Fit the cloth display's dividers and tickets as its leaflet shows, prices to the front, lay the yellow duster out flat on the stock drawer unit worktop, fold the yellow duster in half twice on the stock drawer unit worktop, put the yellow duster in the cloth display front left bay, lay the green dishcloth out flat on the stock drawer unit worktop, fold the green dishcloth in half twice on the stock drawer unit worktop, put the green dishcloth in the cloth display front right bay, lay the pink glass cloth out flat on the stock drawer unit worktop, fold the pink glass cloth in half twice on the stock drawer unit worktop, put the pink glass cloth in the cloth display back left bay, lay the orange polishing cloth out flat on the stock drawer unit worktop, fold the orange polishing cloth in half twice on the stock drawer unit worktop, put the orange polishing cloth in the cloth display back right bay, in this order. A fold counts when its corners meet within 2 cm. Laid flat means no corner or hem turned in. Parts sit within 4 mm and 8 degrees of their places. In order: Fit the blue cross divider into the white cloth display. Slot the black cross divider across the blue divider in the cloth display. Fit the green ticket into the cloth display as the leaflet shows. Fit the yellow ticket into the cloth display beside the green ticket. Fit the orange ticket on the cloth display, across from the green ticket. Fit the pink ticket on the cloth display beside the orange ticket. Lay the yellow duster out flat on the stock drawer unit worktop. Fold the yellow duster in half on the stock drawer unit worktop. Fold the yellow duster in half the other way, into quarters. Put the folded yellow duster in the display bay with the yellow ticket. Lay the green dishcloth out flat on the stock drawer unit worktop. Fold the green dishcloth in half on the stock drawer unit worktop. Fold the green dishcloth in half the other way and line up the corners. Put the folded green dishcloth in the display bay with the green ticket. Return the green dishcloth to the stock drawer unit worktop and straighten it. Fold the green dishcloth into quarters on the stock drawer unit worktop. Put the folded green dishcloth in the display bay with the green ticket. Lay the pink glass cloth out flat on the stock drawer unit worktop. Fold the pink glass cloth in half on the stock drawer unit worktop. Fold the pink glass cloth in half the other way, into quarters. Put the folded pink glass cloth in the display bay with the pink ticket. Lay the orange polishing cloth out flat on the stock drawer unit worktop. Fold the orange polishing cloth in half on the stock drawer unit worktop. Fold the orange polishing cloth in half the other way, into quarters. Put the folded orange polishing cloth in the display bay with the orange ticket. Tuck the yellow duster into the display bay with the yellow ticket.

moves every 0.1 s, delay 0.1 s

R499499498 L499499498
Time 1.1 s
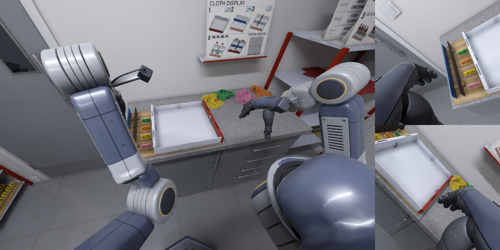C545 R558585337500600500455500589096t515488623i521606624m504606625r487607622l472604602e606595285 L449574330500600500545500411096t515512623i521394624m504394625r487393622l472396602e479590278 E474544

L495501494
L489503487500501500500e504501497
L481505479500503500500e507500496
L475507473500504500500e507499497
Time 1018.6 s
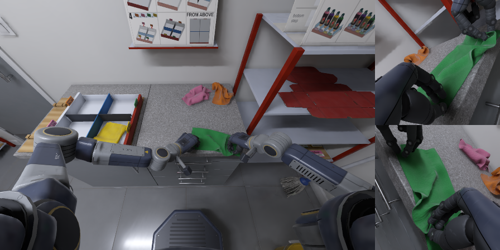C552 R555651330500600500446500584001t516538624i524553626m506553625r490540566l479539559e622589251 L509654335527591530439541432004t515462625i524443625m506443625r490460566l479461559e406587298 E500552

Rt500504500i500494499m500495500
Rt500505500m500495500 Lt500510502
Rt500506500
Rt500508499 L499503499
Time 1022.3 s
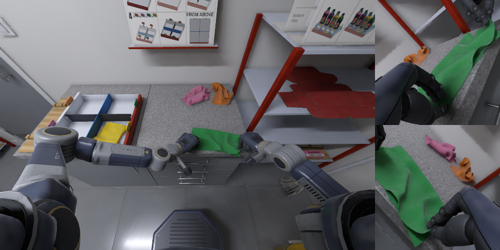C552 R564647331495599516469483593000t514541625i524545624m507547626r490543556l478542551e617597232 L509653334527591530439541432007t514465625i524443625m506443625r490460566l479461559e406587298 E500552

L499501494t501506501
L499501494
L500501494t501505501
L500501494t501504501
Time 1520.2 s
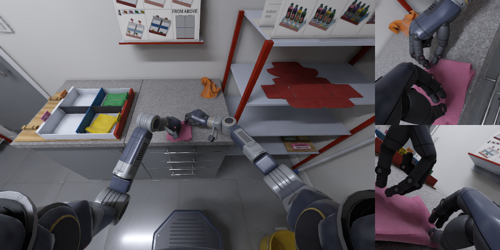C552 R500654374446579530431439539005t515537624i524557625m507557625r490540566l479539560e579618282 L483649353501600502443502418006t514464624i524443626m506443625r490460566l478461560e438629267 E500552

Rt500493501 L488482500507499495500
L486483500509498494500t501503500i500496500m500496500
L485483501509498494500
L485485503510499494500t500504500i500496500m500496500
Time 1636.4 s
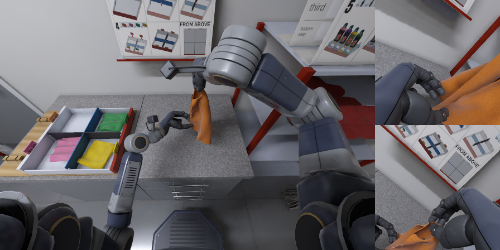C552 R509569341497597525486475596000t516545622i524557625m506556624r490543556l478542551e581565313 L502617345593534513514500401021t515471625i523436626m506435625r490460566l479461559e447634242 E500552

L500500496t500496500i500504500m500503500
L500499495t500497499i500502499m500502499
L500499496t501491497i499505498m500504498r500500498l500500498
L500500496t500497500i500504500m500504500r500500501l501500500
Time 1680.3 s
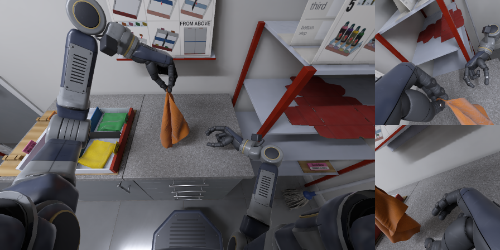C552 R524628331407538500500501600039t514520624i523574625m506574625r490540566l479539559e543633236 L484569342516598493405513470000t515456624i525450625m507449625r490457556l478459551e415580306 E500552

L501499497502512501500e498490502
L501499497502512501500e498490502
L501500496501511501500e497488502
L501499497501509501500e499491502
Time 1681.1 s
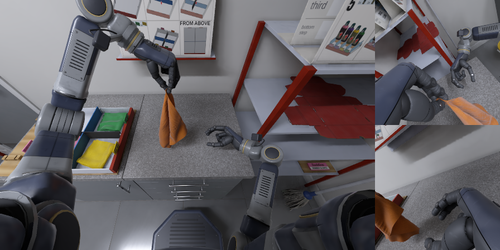C552 R524627331407538500500501600039t514520624i523574625m506574625r490540566l479539559e543633236 L484569340511599493401511496000t514456623i525450625m507449625r490457556l478459551e414574308 E500552

hold
hold
hold
hold
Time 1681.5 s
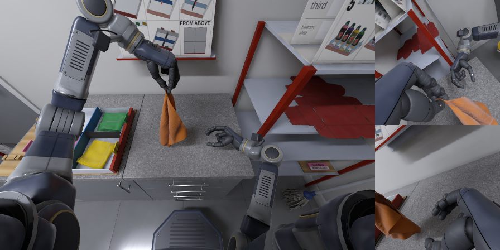C552 R524627331407538500500500600039t514520624i523574625m506574625r490540566l479539559e543633236 L484569340511599493401511496000t514456623i525450625m507449625r490457556l478459551e414574308 E500552

L500499498
hold
hold
hold
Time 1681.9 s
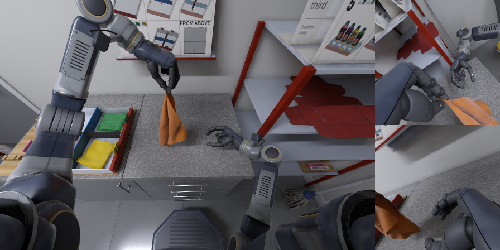C552 R524627331407538500500500600039t515520624i523574625m506574625r490540566l479539559e543633236 L484569340511599493401511496000t514456623i525450625m507449625r490457556l478459551e414574308 E500552

hold
hold
hold
hold
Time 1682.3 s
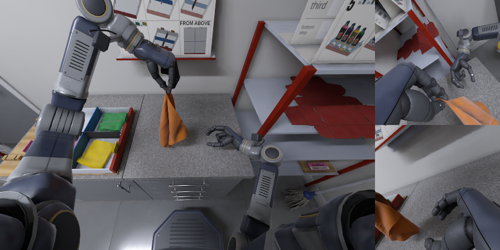C552 R524627331407538500500501600039t515520624i523574625m506574625r490540566l479539559e543633236 L484569340511599493401511496000t514456623i525450625m507449625r490457556l478459551e414574307 E500552

hold
hold
hold
hold
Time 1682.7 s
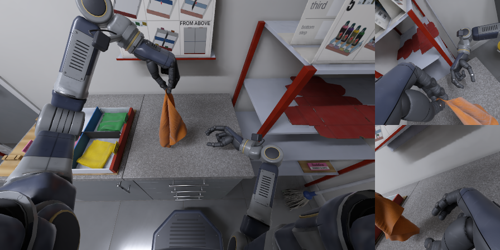C552 R524627331407538500500500600039t514520624i523574625m506574625r490540566l479539559e543633236 L484569340511599493401511496000t514456623i525450625m507449625r490457556l478459551e414574308 E500552

hold
R499499499500499500500 L499499498500503500500e499496500
R498499499500498500500 L498499497501506501500e496493499
R497500500500496500500 L496500495501508501500e494490499
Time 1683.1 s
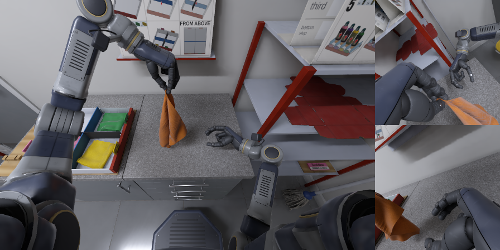C552 R523627331407538498499501600039t515520624i523574625m506574625r490540566l479539559e544633237 L484569340510599493401510501000t514456623i525450625m507449625r490457556l478459551e413573307 E500552

R496499500500495500500 L495499494501510500500e493489499
R496498500500496500500 L495498494501511500500e494487499
R496499501500496501500 L495499494501511501500e495486499
R495499501501495501500 L494499494501511501500e494486498
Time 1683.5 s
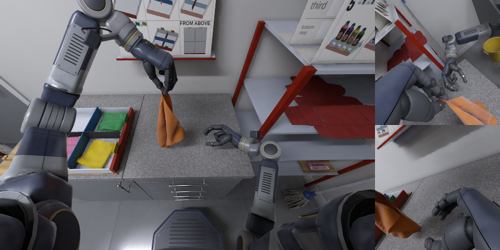C552 R521627331408537492492501600039t515520624i523574625m506574625r490540566l479539559e550634238 L481569338508599493402509517000t514456623i525450625m507448625r490457556l478459551e410568306 E500552

R495499500501496500500 L494499494501511501500e494486498
R495498500500496500500 L495499494501511500500e496486499
R495498501500495500500e522500506 L495499494500511500500e496486499
R496498501500495500500e523500507 L495499494500511501500e497485499
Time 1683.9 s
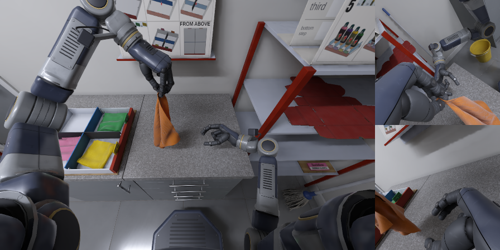C552 R519627331408537485484500599039t515520624i523574625m506574625r490540566l479539559e558634241 L479569335507600493406508533000t514456623i525450625m507448625r490457556l478459551e408562306 E500552

R496499501500496500500e520500507 L495499494501511501500e497486499
R494498501500496500500e510500504 L495499494501511500500e498487499
R493498501500495500500e519497509 L494499494501511500500e500491500
R491498501500494500500 L493499494501511500500e501491500
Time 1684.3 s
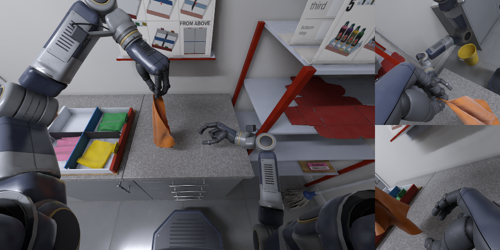C552 R516626332410537479477500597039t515520624i523574625m506574625r490540566l479539559e566633244 L476568333505600494413507548000t514456623i525450625m507448625r490457556l478459551e407556305 E500552

R492499502500494500500e521496512 L494500494501511500500e500490499
R491499502500494500500e516493512 L494499494501511500500e501491500
R491498502501494500500e515493513 L493498494501511500500e501491500
R490499501500494500500e514495514 L493499494500511500500e500490499
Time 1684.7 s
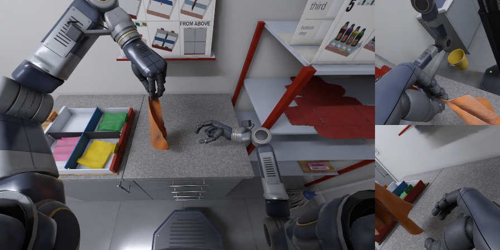C552 R513626333412538471469501595039t515520624i523574625m506574625r490540566l479539559e572632248 L474568332504600494421507561000t514456623i525450625m507448625r490457556l478459551e406553304 E500552

R490498501500495500500e513495514 L493499494501511500500e501491500
R491499501500495500500 L494499494501511500500e502492500
R491499502500494500500 L494499494501511500500e501491499
R490499502500494501500 L494499494501511500500e500485497
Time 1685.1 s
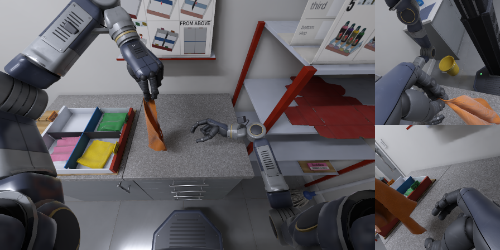C552 R508625334415538462460501591039t515520624i523574625m506574625r490540566l479539559e579629256 L471568329503600495434506575000t514456623i525451625m507448625r490457556l478459551e406548304 E500552

R490499501500494500500 L493499494500510500500e499480495
R493498500500496500500 L495499495500508500500e500482495
R495498500501497500500 L497499496500506500500e501487497
Le501494499
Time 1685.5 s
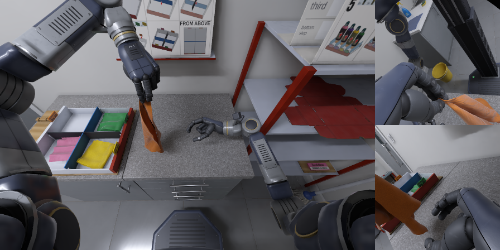C552 R505625334418537457454501589039t515520624i523574625m506574625r490540566l479539559e581627260 L468568328503600495443506582000t514455623i525451625m507449625r490457556l478459551e406542302 E500552

R500499500500500500500 L499500498
L500500498
hold
R500500498
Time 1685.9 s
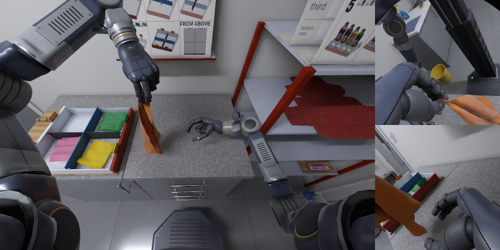C552 R505625335418537456453500588039t515520624i523574625m506574625r490540566l479539559e581626261 L468568327503600495444506583000t514455623i525451625m507449625r490457556l478459551e406540301 E500552

hold
hold
R500499499
hold
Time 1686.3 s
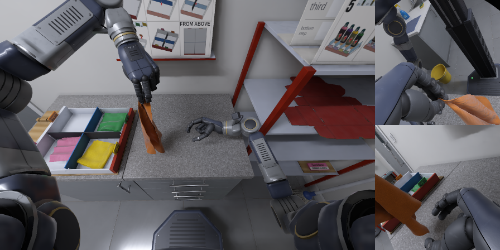C552 R505625334418537456453500588039t515520624i523574625m506574625r490540566l479539559e581627261 L468568327503600495444506583000t514455623i525451625m507449625r490457556l478459551e406540301 E500552

hold
hold
hold
hold
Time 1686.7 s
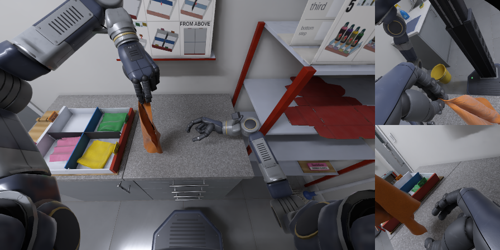C552 R505625334418537456453500588039t515520624i523574625m506574625r490540566l479539559e581627261 L468568327503600495444506583000t514455623i525451625m507449625r490457556l478459551e406540301 E500552

hold
hold
hold
hold
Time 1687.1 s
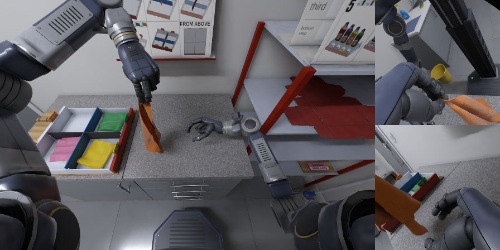C552 R505625334418537456453500588039t515520624i523574625m506574625r490540566l479539559e581627261 L468568327503600495444506583000t514455623i525451625m507449625r490457556l478459551e406540301 E500552

hold
R496500496500502500500
R492500492500504501500t501501500
R489500488500506501500t501500500i500499500m500499500
R486500486500507501500i500501500m500501500
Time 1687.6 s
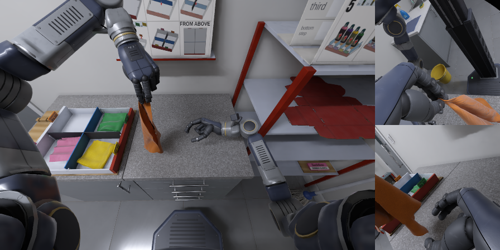C552 R502626332416537460457500590039t515520624i523574625m506574625r490540566l479539559e577629256 L468568327503600495444506583000t514455623i525451625m507449625r490457556l478459551e406540301 E500552

R485500486499508501500t500505500i500498500m500498500
R486500486499508501500t500501500
R486499486500508502500t500505500m500497500
R485497486500508502500t500499500
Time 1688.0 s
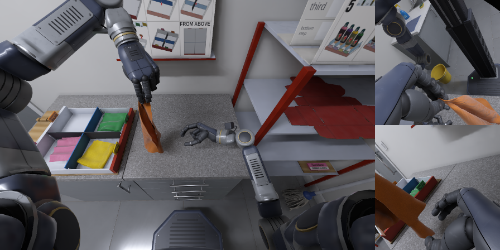C552 R497626328412535469467500594035t515523624i523573625m506573625r490540566l479539559e567633247 L468568327503600495444506583000t514455623i525451625m507449625r490457556l478459551e406540301 E500552

R486494487500506501500t500504500i500499500
R487491488500505500500t500499500i500501500m500501500 L500499499501500500500
R488489488500505501500t500504500i500499500m500499500
R488489487500505501500t500499500i500501500m500501500
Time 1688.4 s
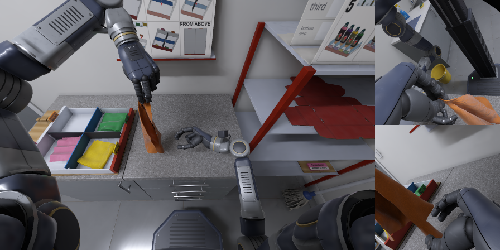C552 R491623323408533478477500597032t515525624i523572625m506571625r490540566l479539559e548633236 L468568328503600495444505583000t514455623i525451625m507448625r490457556l478459551e406540302 E500552

R488490486500505501500t500503500i500498500m500498500
R487490487500505501500t500498500i500498500
R487489487500505501500t500503499i500499500e475489481
R489490488500505501500t499498500i500499500
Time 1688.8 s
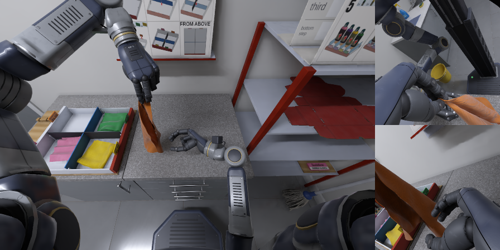C552 R484618318406532486486500599030t515526624i523570625m506570625r490540566l479539559e531628224 L468568328503600496444505583000t514455623i525451625m507448625r490457556l478459551e406540302 E500552

R494494493e496496490
Re512504499
Re518507503 L502500499
R500499498t500502500m500499500e514505500
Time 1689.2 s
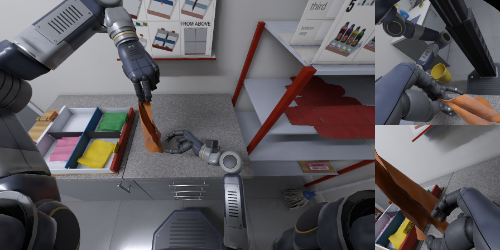C552 R482616316405531490489500599030t515525624i523570625m506570625r490540566l479539559e533628221 L468568328503600496444505583000t514455623i525451625m507448625r490457556l478459551e406540302 E500552

R497496495500502500500t501507499i500498500m500497500r500500498l500501499e507501496
R496496495t500499500i500499500m500500501r500500501l500500501e502499495
Rm500501500r500500501l500500501e501499498
R500499498i500501500
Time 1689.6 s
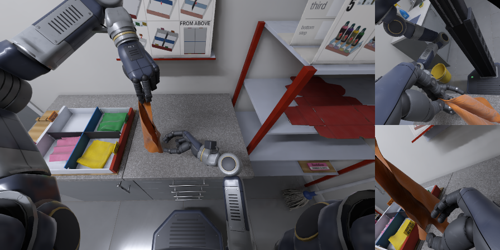C552 R480615315405531492491500600027t515527624i523568625m506569625r490540565l478539559e534627220 L468568328503600496444505583000t514455623i525451625m507448625r490457556l478459551e406540302 E500552

hold
hold
hold
hold
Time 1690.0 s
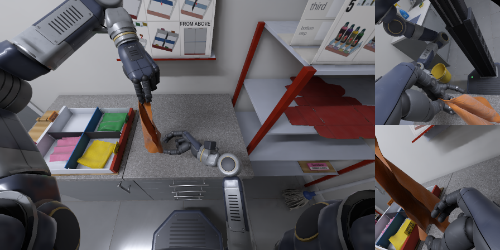C552 R480615315405531491491500600031t515524624i523569625m506570625r490540566l478539560e534627219 L468568328503600496444505583000t514455623i525451625m507448625r490457556l478459551e406540301 E500552

hold
hold
hold
R494500497500498501500
R488500495500497500500i500501500
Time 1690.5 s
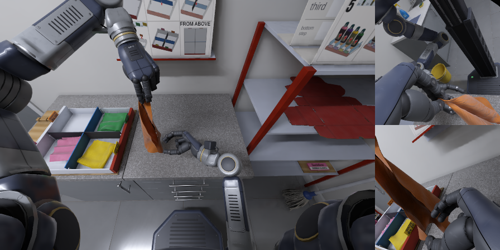C552 R479615314405531490490500599031t515524624i523569625m506570625r490540566l478539560e535628220 L468568328503600496444505583000t514455623i525451625m507448625r490457556l478459551e406540302 E500552

R485502495500498500500t501505500i500498500m500498500r500500499l501500499
R485504496500499500500t500502500r500500499l501500500
R487504497t501505499l500500499
R488503497t500501500i500498500m500498500r500500501l500500501
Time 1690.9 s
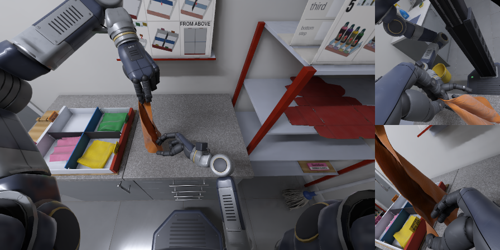C552 R473616313406531488487500599026t515527624i523568625m506568625r490540565l479539559e536628220 L468568328503600496444505583000t514455623i525451625m507448625r490457556l478459551e406540302 E500552

R490503497t500504500r500501500l500500499
R492503498t501510498i500495499m500495499r500501498l500500498
R496501499t500501500i500499500m500499500r500499500l500500499
Rt499496501i500501501m500501501r500499501l500500501
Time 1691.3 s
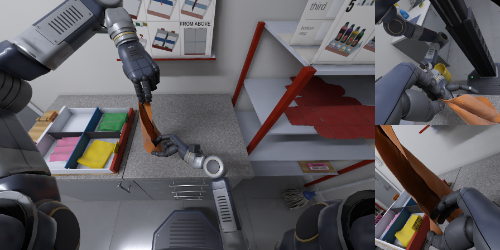C552 R469618312406531488488500599015t516534623i523564625m506564624r490541565l479539558e536628219 L468568328503600496444505583000t514455623i525451625m507448625r490457556l478459551e406540302 E500552

Ri500502501m500502501
Rt500500501i500497500m500497500
Rt500505499i500497499m500497499
Rt500503500i500497500m500497500
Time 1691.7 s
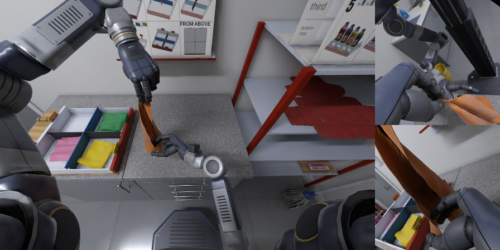C552 R469617312406531488488500599018t515531624i523563625m506563625r490540566l479539559e535628219 L468568328503600496444505583000t514455623i525451625m507448625r490457556l478459551e406540302 E500552

Rt500506498i500497499m500498499r500500499
Rt500501500i500498500m500498500r500501500
Rt500499500i500501500m500500501
Rt501505499i500498500m500497500r500500499l500500499
Rt501513496i499494498m500494497r500500497l501500497
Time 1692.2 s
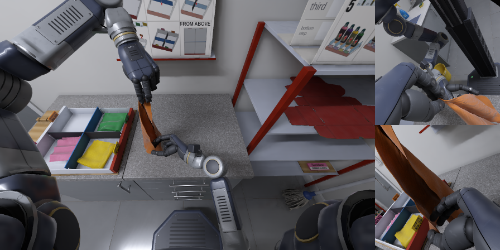C552 R469617312406531488488500599014t515533624i523562625m506562625r490541566l479539560e535628219 L468568328503600496444505583000t514455623i525451625m507448625r490457556l478459551e406540302 E500552

Rt502518494i499491497m500491496
Ri499493498r500500497l501501497
Rr500500497l500500498
Rt501508497i499494499m499497499l500500498
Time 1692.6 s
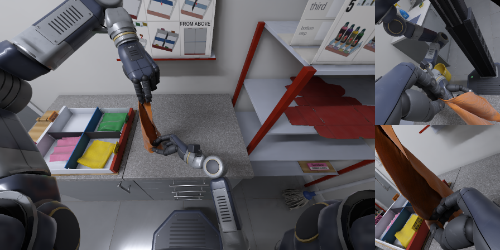C552 R469617312406531488488500599000t516544621i523557624m506555622r490540562l479540556e535628219 L468568328503600496444505583000t514455623i525451625m507448625r490457556l478459551e406540302 E500552

Rt501509497r500500497l500500498
Ri499494498m500496499l500501498
Rt501510497i499493498m500496499r500501497l500501498
Rt501510496m500495499l500501498
Rt501510496i499492498r500501498l500501498
Rt501511495i499492497m500495498
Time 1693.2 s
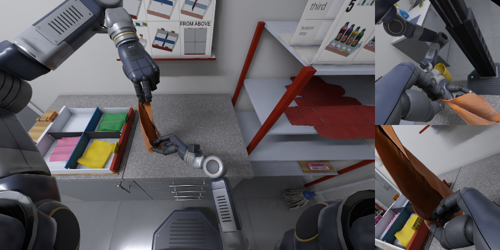C552 R469617312406531488488500599000t516545622i523556625m506553623r490541557l478541552e535628219 L468568328503600496444505583000t514455623i525451625m507448625r490457556l478459551e406540302 E500552

Ri498492497m500495498r499501499l500501499
Ri498492497m500495498
Rr500501499
Rr500501499
hold
Rt501512495
R502500499
hold
Ri499492497
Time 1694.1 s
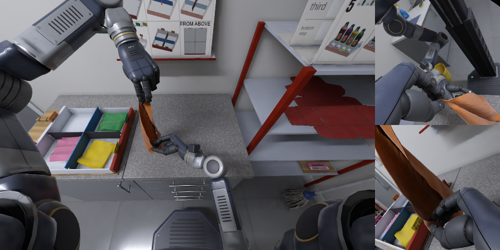C552 R469618312406531488488500599000t516545622i524555625m506552623r490543556l478542551e535628219 L468568328503600496444505583000t514455623i525451625m507448625r490457556l478459551e406540302 E500552

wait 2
Rt501512495
hold
R502499499
R505497499500500499500m499495498
R508496499500500498500
R510495500500500498500
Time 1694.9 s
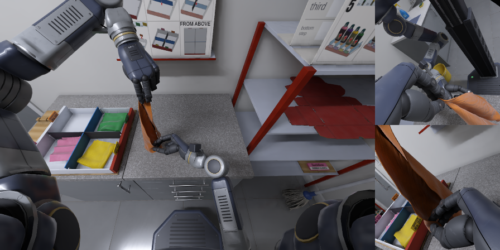C552 R471617312406532488488500599000t516545622i524555625m506553623r490543556l478542551e536628220 L468568328503600496444505583000t514455623i525451625m507448625r490457556l478459551e406540302 E500552

R512495500501500497500
R512495500501500497500
R510495500500500498500
R508496500500500498500
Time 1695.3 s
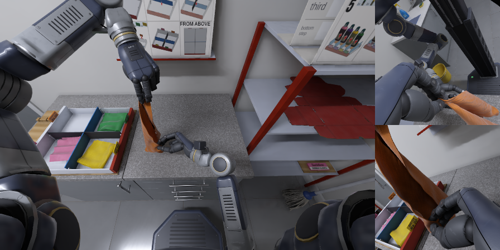C552 R475615313407536489488500599000t516545622i524555625m505552624r490543556l478542551e537629221 L468568328503600496444505583000t514455623i525451625m507448625r490457556l478459551e406540302 E500552

R505498499
hold
hold
hold
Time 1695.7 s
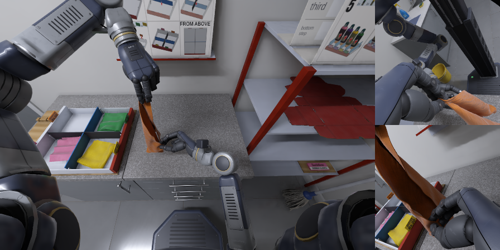C552 R477615313408537489488500599000t516545622i524555625m505552624r490543556l478542551e538629222 L468568328503600496444505583000t514455623i525451625m507448625r490457556l478459551e406540302 E500552

hold
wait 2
R503499500501500499500 L501499500500497500500
R506498502501500498500 L502500501499493500500
R508497503501500497500 L502500502499490500500
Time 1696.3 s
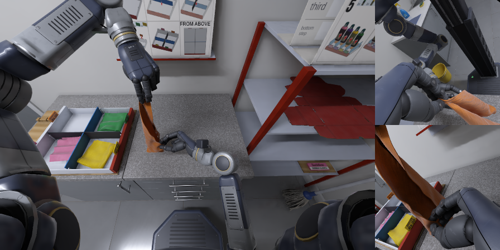C552 R477614314408538489488500599000t516545622i524555625m505552624r490543556l478542551e539630224 L468568328503600496441505581000t514455623i525451625m507449625r490457556l478459551e405541301 E500552

R510497503501500497500 L502500503499487500500e493498494
R510497503501500497500 L502500503499486500500
R510497503501500497500 L502500502499486500500
R510497503501500497500 L503500503499485500500e493506496
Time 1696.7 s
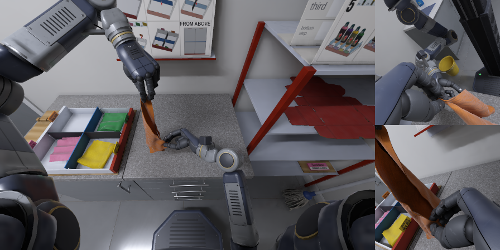C552 R481613316410543489488499599000t516546622i524555625m505552624r490543556l478542551e543632228 L469568330504600494427507568000t514456623i525450625m507449625r490457556l478459551e402540298 E500552

R510497504501500497500e511504513 L503500503499485500500e493510497
R510497504501500496500 L502500503499486500500
R510496504501500496500 L502500504499486500500
R510496504502500497500 L503500503499485500500
